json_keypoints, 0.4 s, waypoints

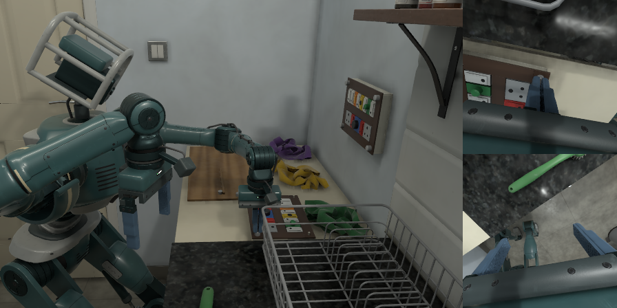R 381 -298 248, 0 0 -100, 0 -100 0, 110. L 515 51 58, 0 0 -100, -95 -31 0, 3. Base. Camera 684 -830 617, -25 90 -36, 96 28 2
{"right": {"points": [381.1, -298.4, 368.2, 381.1, -233.4, 248.3, 381.1, -363.4, 248.2]}, "left": {"points": [514.7, 50.5, 177.6, 503.6, 47.4, 57.6, 525.5, 54.6, 57.6]}, "base": [0.0, 0.0, 0.000]}

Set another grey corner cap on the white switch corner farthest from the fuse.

{"right": {"points": [382.0, -298.0, 369.1, 381.9, -233.0, 249.1, 381.9, -363.0, 249.1]}, "left": {"points": [505.6, 95.3, 204.8, 481.8, 87.7, 85.0, 527.5, 102.8, 84.6]}, "base": [0.0, 0.1, 0.000]}
